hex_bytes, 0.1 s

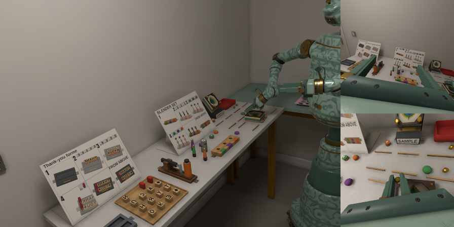R 463 757 1814, -73 64 23, 30 0 95, 15. L 470 403 1180, -88 7 46, 47 11 88, 110. Base. Camera 837, -5 37 93, 99 12 0

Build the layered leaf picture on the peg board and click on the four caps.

7F17FC815800800800FFA800800800800800800000800800800
